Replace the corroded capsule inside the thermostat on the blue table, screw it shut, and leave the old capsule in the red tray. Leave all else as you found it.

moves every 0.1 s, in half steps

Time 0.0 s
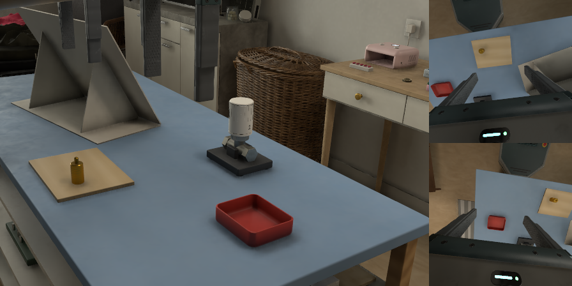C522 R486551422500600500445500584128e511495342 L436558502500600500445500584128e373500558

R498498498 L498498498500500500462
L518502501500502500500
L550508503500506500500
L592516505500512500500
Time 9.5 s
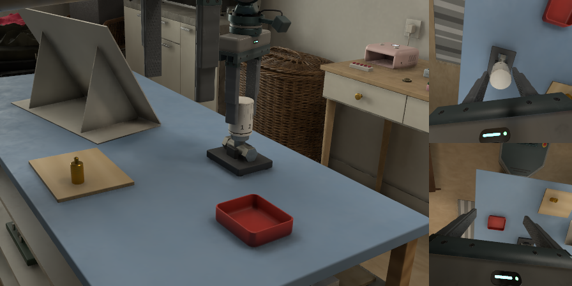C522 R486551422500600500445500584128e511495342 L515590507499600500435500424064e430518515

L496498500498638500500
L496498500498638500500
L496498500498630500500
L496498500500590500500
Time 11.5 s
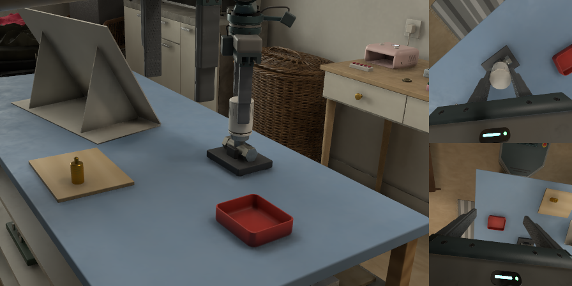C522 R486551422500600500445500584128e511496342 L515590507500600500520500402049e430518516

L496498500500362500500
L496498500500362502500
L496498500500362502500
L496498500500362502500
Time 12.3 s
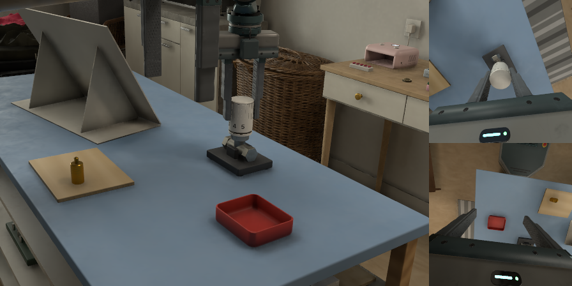C522 R486551422500600500445500584128e511496342 L515590507500600500594500533049e429519516

L496498500500362500500
L496498500500370500500
L496498500498410500500
L496498500498454500500
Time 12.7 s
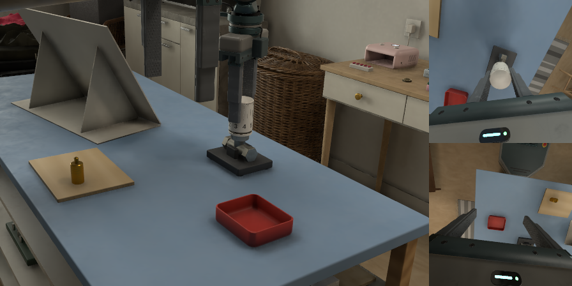C522 R486551422500600500445500584128e511496342 L515590507500600500545500589049e430519516

hold
hold
hold
L496498500498500500515
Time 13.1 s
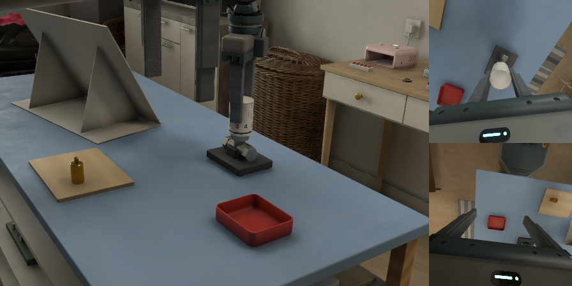C522 R486551422500600500445500584128e511496342 L515590507500600500539500592049e430519516

hold
hold
hold
L496498500500508500500
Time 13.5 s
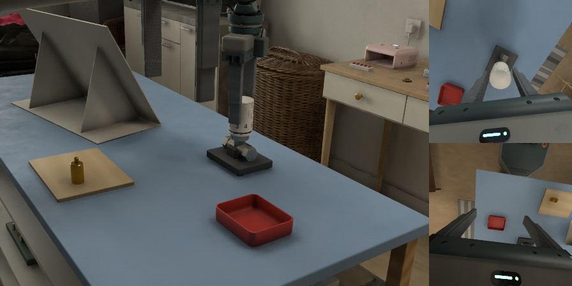C522 R486551422500600500445500584128e511496342 L515590507500600500539500592064e430519516

L496498500500548500500
L496498500500594500500
L498498500500624500500
L498498500500636500500
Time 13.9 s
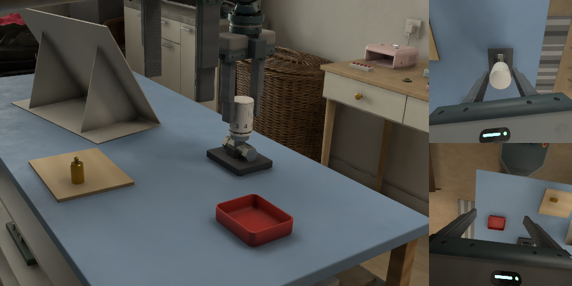C522 R486551422500600500445500584128e511496342 L515590507499600500582501557064e430519515

L496496500500638498500
L496496502500638498500
L496496502500638498500
L496498502500638500500
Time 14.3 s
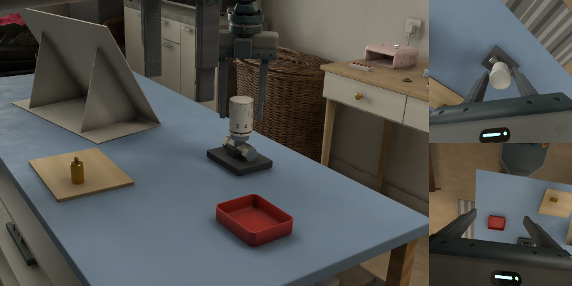C522 R486551422500600500445500584128e511496342 L515590507500600500597500475064e430519516

L496498500500638500500
L496498500500638500500
L496498500500638500500
L496498500500638500500
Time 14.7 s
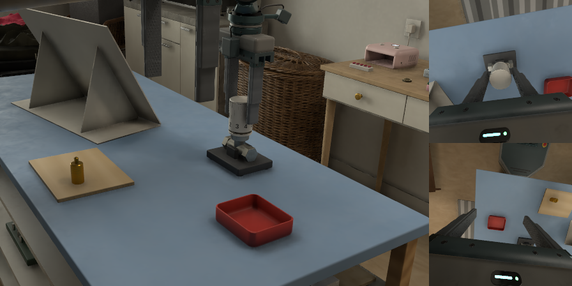C522 R486551422500600500445500584128e511496342 L515590507499600500545501411064e430518515

L496498500498638500500
L496498500498638500500
L496498500498636500500
L496498500500636498500
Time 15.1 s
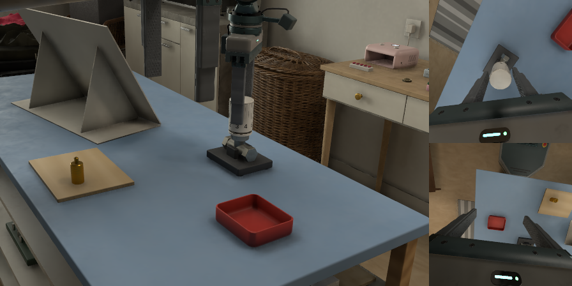C522 R486551422500600500445500584128e511496342 L515590507499600500463500407064e430518515

L496498500500638498500
L496498502500638500500
L496498502500638500500
L498498500500638500500
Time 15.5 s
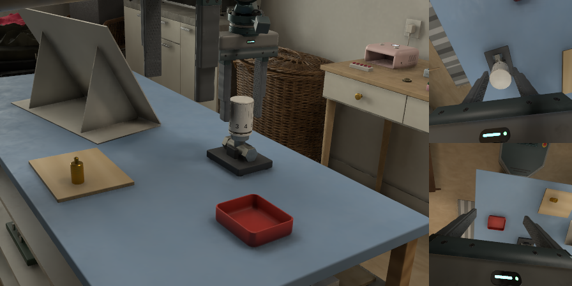C522 R486551422500600500445500584128e511496342 L515590507500600500406500467064e430517516

L496498500500630500500
L496498500500590500500
L496496500500546500460
L496498500498514500460
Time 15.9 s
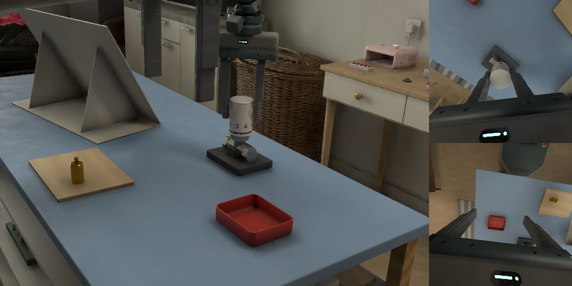C522 R486551422500600500445500584128e511496342 L515590507500600500402500517049e430517516

L496498500500502500460
L496498500500498500490
L496498500500490500490
L496498500500452500490
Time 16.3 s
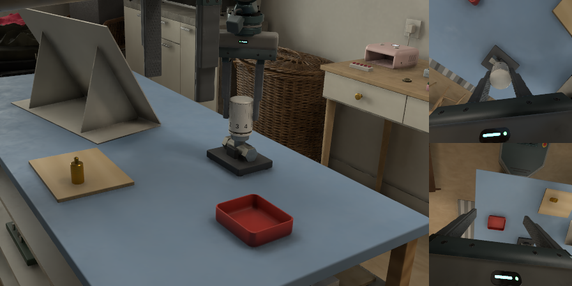C522 R486551422500600500445500584128e511496342 L515590507500600500401500514049e430517516

L496498500500408500500
L496498500500376500500
L496498500500366500500
L496498500500362500500
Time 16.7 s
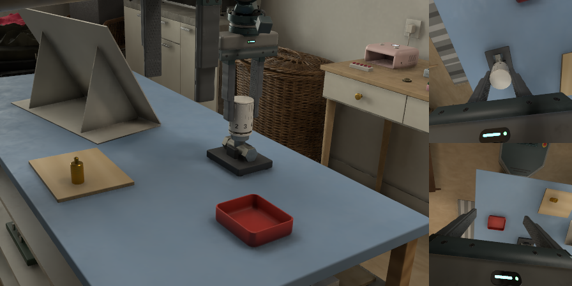C522 R486551422500600500445500584128e511496342 L515590507500600500417500444049e430517516

L496498500500362500500
L496498500500362500500
L496498500500362500500
L496498500500362500500
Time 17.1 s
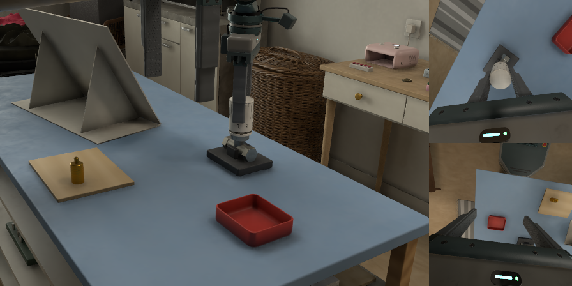C522 R486551422500600500445500584128e511496342 L515590507500600500488500401049e430518516

L496498500500362500500
L496498500500362500500
L496498500500362500500
L496498500500362500500
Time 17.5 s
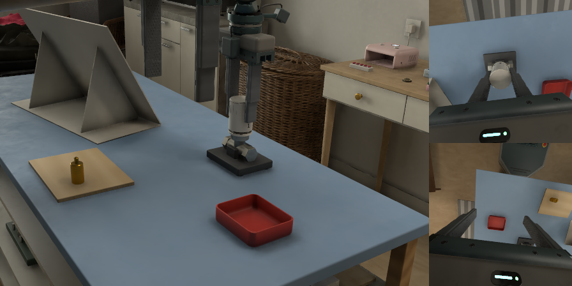C522 R486551422500600500445500584128e511496342 L515590507500600500567500426049e430518516

L496498500500362500500
L496498500500362500500
L496498500500362500500
L496498500500362500500
